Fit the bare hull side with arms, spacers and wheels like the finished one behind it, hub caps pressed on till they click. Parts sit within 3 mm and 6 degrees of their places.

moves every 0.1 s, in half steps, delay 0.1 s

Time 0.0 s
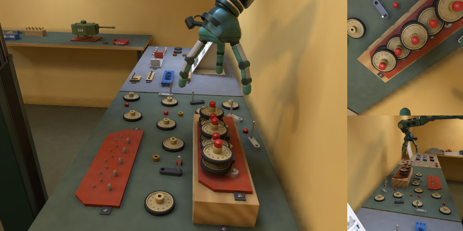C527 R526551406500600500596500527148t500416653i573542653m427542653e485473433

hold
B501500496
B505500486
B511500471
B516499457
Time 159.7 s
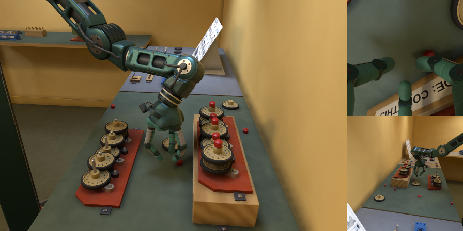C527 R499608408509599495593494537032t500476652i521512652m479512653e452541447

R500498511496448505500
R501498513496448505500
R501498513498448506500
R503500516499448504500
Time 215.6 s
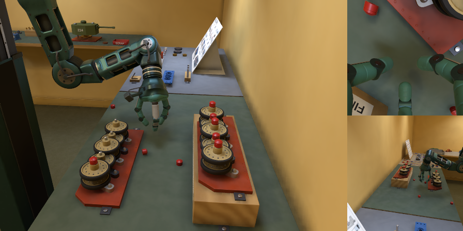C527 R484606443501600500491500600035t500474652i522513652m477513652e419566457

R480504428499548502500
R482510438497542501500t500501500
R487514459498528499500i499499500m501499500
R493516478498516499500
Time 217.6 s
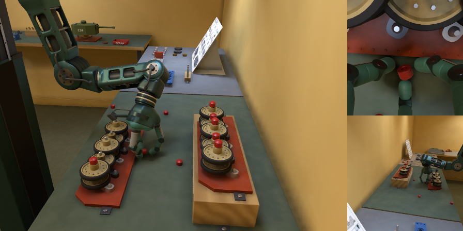C527 R479618426500600500550500587027t500477652i518511652m482511652e423565453

Rt500503501i496498500m504498500
Rt500503501i496498500m504498500
Rt500504500i496498500m504498500
Rt500505500i496498500m504498500
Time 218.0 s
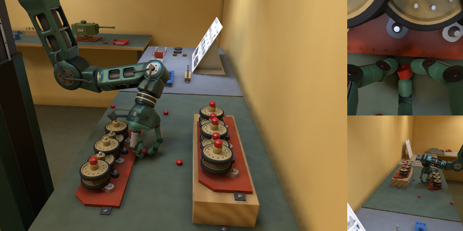C527 R479618426500600500550500587018t500481653i514508653m486508652e423565453

Rt500501500i498499500m500500501
Rt500503499i496497498m504498498
Rt500506497i492495495m509495495
Rt500509495i489494493m512493493
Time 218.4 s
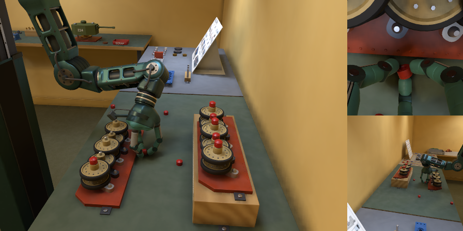C527 R479618426500600500550500587016t500482653i513507652m487508652e423565453

Rt500506497i493496496m507496496
R500496500i495497498
R500492500t500504498i496498498m508495495
R502492501500496500500
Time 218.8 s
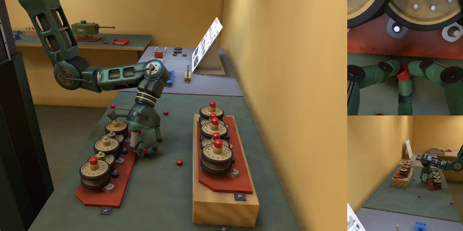C527 R479617426500600500550500587014t500484652i511507651m486508652e423565453

R504494501500488500500
R507496505500478500500
R510496508500470500500
R513494511500460500500
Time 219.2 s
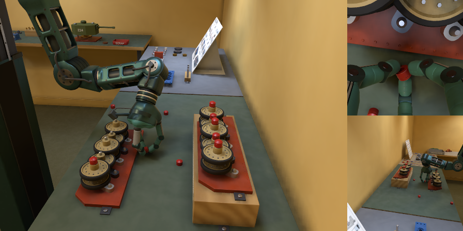C527 R481616427500600500536500593014t500483652i511507651m486508652e422565453

R517496513500454500500
R519496513500450500500
R519498513500450500500
R517498513501450498500
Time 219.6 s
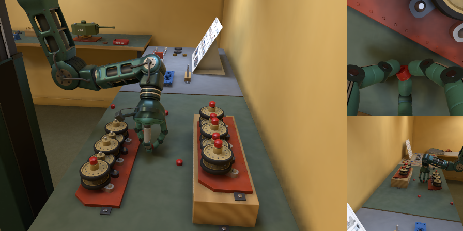C527 R485615430499600500499500600014t500483652i511507651m486508652e420566454

R517498513501450498500i495499498m508495496
R517500513500450500500i495499498m508494496
R517500513500450500500i495499499m508494496
R517500513501450498500i495499498
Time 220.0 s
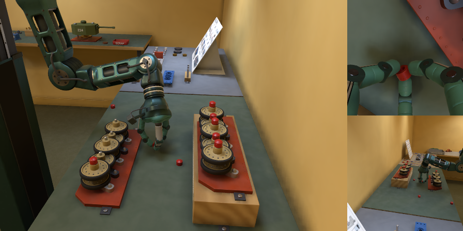C527 R488615433499600500461500592014t500483652i512507651m486508652e417566455

R517500513501450498500i495499498m508494495
R517502511500450500500i495499498m508494496
R517502513500448500500i495499498m509494495
R517504513501450498500i495499498m509494495
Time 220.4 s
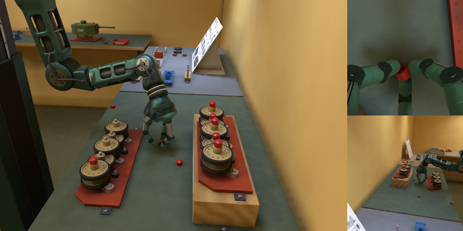C527 R492616435499600500429500571014t500483652i511507652m486508652e415567455

R517504511501452498500i496499498m509494495
R514504509500458500500i496500498m509494495
R512504509500466500500i496500498m509494495
R509506505502476501500i495500498m509494495
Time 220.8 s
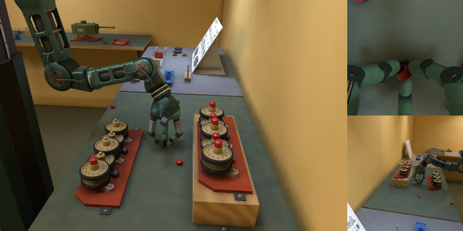C527 R496617438500600500410500544014t500483652i512507651m486508652e415567455

R505506504502486501500i495500498m509494495
R501506503i496500498m509494495
R500506500t500503499i497500499m507495496
R498504499t500501500i499500500m502498499
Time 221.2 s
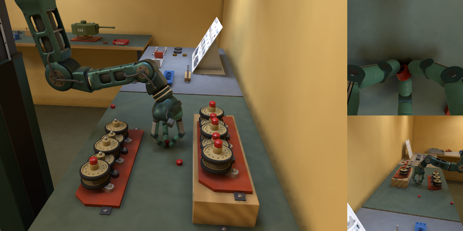C527 R496618438499600500408499539014t500483652i512507651m486508652e415567454

Rt500499500i501500500m499500500
R500500500t500499500m499501500
Rt500498500i502501500m499501500
Rt500498500i502501500m498501500
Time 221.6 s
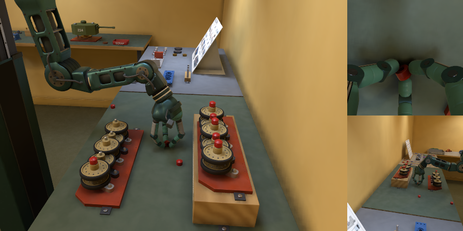C527 R496618438499600501408499539018t500481652i513507651m485509652e415567454

Rt500495500i507504501m495503500
Rt500495500i507504501m494503500
Rt500496500i506504500
Ri504502500
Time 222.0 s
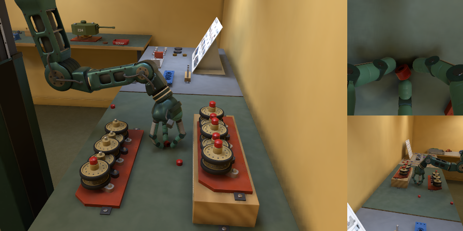C527 R496618438499600501408499539030t500476652i520511652m480512652e415567454

hold
R500492500t500499500
R500484500
R500478500
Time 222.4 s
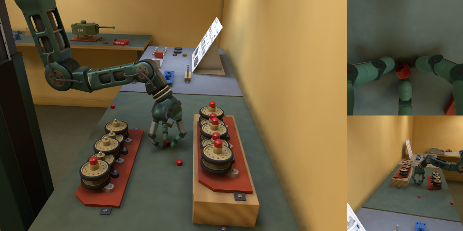C527 R496616438499600501408499539033t500475652i522512652m479512652e415567454

R500476500
R501472498500506500500
R501472498500514500500
R501478498500530500500
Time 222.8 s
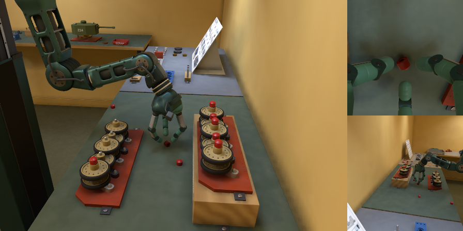C527 R496611438500600501410499543033t500475652i522512652m479512652e417566454

R503484497500544500500
R504492495500554500500
R502498494499556502500
R502500494499554502500
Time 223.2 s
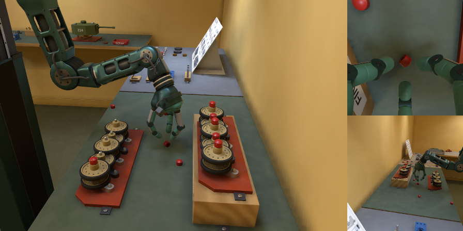C527 R497608437500600501433499574034t500475652i522512652m479512652e421565455

R501500496500550500500
R503500497498538499500
R501500498497522501500
R500500500499510502500
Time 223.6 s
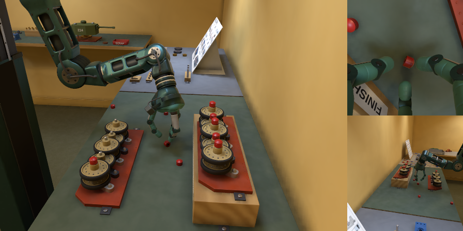C527 R497609436500600500457500590034t500475652i522512652m479512652e425564455

hold
hold
hold
R499500502488498493500
R499500504475496486500
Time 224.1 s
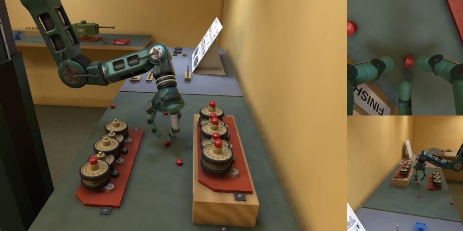C527 R497608436500600499458501591034t500475652i522512652m479512652e424565456

R497500507472496483500
R495502507472496483500
R496502505470496483500
R499502504470498484500
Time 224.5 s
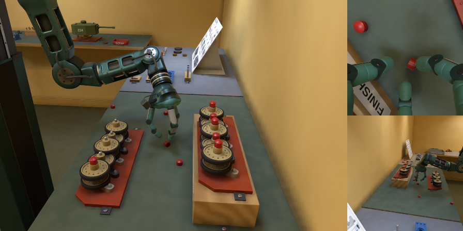C527 R497609437512597478457526586034t500475652i522512652m479512652e416566458

R499502504471498485500
R498502506471496485500
R498502506471496485500
R498504506472496483500
